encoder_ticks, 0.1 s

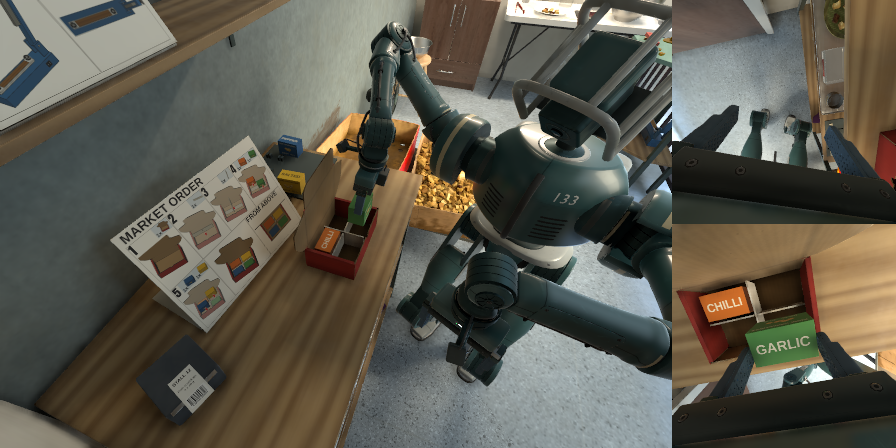R joints 5 129 6 134 120 -74 105, 296 -325 153, 4 -11 -99, -91 -42 1, 79. L joints 104 20 -86 84 -78 100 -114, 478 53 168, 0 0 -100, 0 -100 0, 110. Torso joints 292. Base. Camera 793 79 752, -47 -48 -74, -71 70 -1
2107,3511,2114,3575,3413,1206,3247,79,3230,2272,1072,3004,1163,3186,750,110,292,0,0,2048

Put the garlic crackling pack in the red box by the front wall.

2080,3506,2101,3586,3381,1236,3264,77,3230,2271,1071,3003,1163,3186,750,110,292,0,0,2048
